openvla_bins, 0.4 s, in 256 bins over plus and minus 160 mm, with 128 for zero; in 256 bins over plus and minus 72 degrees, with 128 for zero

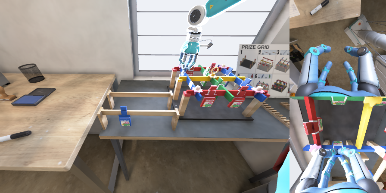R 214 -153 546, -1 78 62, -71 44 -56, 7, tips 0 -10 122, 9 0 123, 0 10 122, -9 0 123. L -393 40 45, 0 79 62, 82 -36 46, 48, tips 0 31 123, 31 0 123, 0 -31 123, -31 0 123. Base. Head -32 38. Camera 1141, 0 -79 -62

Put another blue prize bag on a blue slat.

129 132 131 128 128 128 8 128 117 135 146 128 140 128 146 139 108 128 141 128 128 128 128 128 128 97 128 128 128 128 128 128 128 128 128 128 128 128 128 128 128 128 128
